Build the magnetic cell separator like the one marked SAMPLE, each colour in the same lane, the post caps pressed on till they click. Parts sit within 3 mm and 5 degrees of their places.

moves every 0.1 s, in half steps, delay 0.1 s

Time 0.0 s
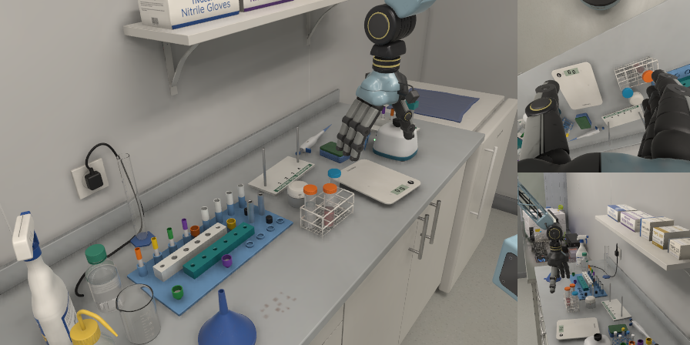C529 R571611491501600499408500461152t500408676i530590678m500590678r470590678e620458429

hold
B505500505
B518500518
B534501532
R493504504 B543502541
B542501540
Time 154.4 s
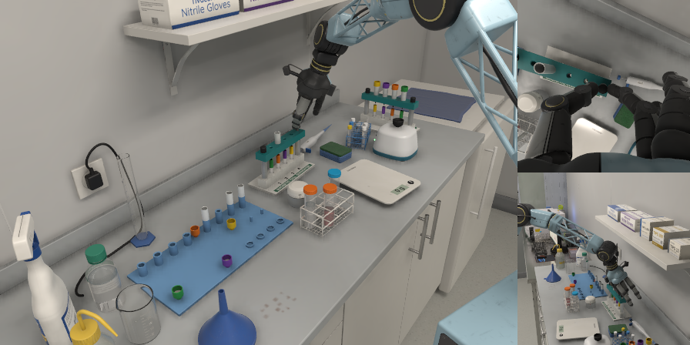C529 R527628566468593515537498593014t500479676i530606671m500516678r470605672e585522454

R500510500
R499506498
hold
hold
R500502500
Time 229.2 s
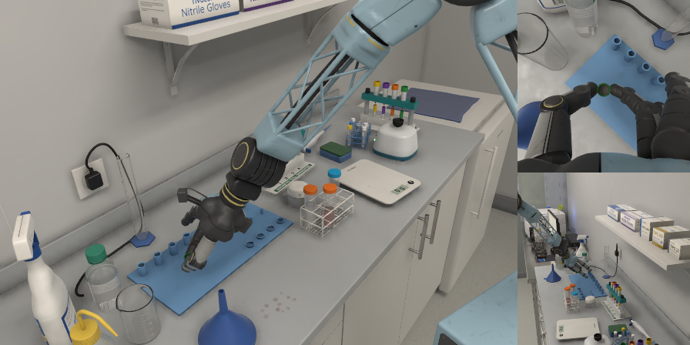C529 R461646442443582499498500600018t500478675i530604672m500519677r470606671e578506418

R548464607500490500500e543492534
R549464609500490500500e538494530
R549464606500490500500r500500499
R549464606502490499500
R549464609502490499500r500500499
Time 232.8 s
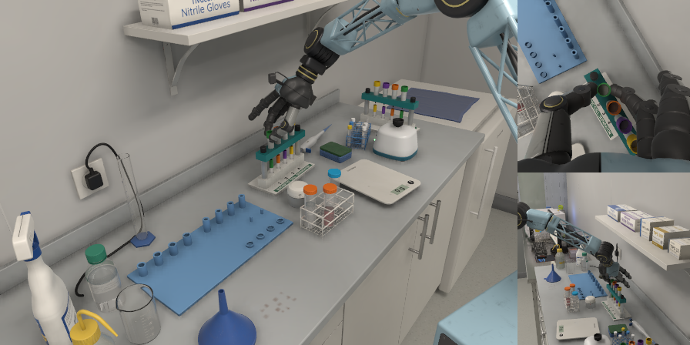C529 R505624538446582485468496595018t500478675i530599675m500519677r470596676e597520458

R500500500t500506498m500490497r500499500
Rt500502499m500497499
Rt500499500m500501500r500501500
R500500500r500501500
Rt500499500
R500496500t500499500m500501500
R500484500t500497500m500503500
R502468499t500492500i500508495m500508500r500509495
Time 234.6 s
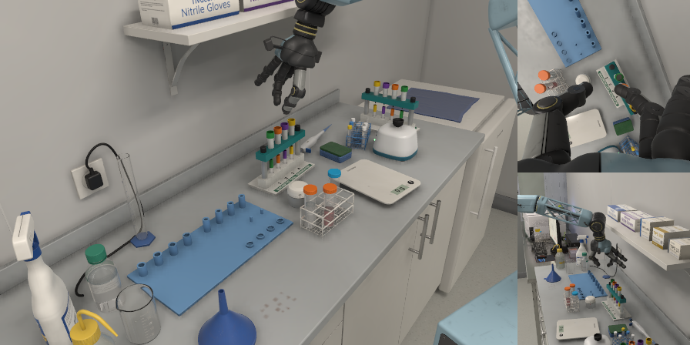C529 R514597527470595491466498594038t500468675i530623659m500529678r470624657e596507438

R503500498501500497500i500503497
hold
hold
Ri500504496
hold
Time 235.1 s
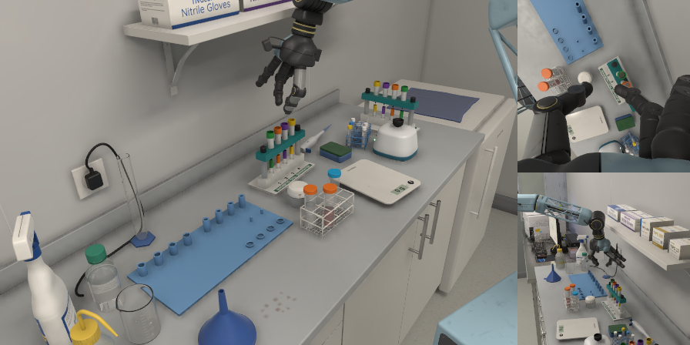C529 R514597526472596492467498594038t500468675i530622659m500529678r470624657e596507437

hold
hold
hold
hold
hold
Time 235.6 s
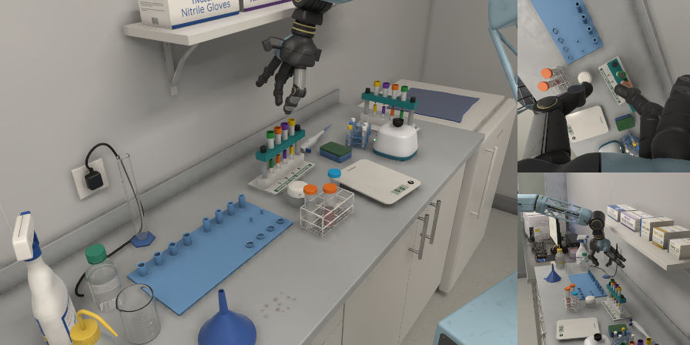C529 R514597526472596492466498594038t500468675i530622659m500529678r470624657e596507437

done
